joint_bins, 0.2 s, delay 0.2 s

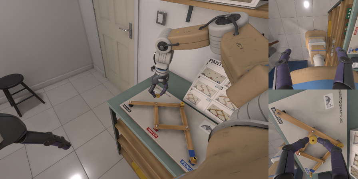R joints 104 56 -125 80 -68 12 -138, 394 -492 128, 0 0 -100, -31 -95 0, 21, tips 0 -19 146, 0 18 147. L joints 127 2 -90 105 -81 36 -74, 283 48 350, -1 0 -100, 0 -100 0, 126, tips 0 75 146, 0 -74 147. Torso joints 583. Base. Head -40 42. Camera 80 -57 639, 57 -48 -67, -64 -77 0

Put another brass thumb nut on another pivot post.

124 126 128 125 130 128 128 11 128 128 128 128 127 127 128 128 128 128 128 128 128 255 128 128 128 128 128 128 128 128 128 128 128 128
